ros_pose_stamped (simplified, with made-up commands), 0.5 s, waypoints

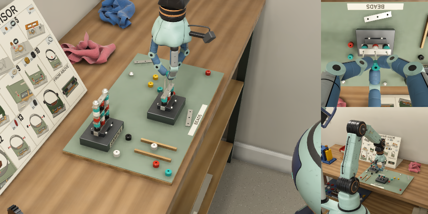R 413 3 136, -1 0 -100, 50 86 -1, 9, tips 0 -11 146, 11 7 146, -12 7 146. Base. Camera 112 955 815, 25 -74 -62, -94 -35 4
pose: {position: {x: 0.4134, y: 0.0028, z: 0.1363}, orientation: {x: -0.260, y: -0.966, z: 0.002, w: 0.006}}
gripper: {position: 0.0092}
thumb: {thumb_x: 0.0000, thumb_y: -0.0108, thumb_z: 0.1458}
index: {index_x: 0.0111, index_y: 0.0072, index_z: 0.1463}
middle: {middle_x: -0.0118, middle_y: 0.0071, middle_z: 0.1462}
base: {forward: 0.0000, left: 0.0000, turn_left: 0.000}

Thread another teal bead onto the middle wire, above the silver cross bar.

pose: {position: {x: 0.4133, y: 0.0027, z: 0.0971}, orientation: {x: -0.260, y: -0.966, z: 0.002, w: 0.006}}
gripper: {position: 0.0000}
thumb: {thumb_x: 0.0000, thumb_y: -0.0038, thumb_z: 0.1422}
index: {index_x: 0.0003, index_y: 0.0022, index_z: 0.1409}
middle: {middle_x: -0.0015, middle_y: 0.0014, middle_z: 0.1404}
base: {forward: -0.0001, left: 0.0000, turn_left: 0.000}
